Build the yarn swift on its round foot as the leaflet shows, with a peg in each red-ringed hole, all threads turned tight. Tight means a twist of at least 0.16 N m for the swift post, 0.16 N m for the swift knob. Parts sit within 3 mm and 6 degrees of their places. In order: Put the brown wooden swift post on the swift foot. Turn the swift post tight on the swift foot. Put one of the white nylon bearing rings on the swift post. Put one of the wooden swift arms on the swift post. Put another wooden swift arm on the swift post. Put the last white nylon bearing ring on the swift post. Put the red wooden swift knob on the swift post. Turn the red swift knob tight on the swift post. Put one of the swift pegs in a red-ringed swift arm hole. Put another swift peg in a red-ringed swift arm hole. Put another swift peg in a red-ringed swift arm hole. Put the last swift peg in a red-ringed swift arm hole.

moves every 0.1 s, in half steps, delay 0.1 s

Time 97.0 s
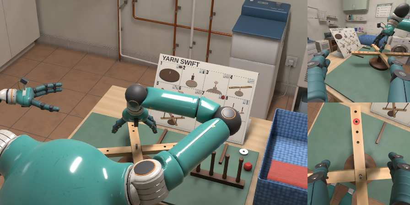C534 R488757595497591541599498511126t500425646i512574647m488574647e561712549 L412742622599507511511499401126t500575645i512426647m488426647e347794566

B499476500
B499471500
B499469500
B500469500
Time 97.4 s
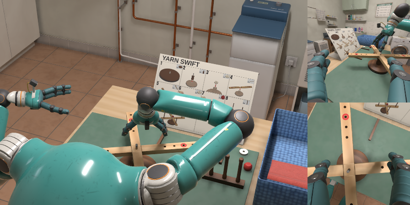C534 R498757591497591541599499511126t500425646i512574647m488574647e570712545 L423742618599507511511499401126t500575645i512426647m488426647e357794563

B500471500
B500476500
B499483500
B499491500
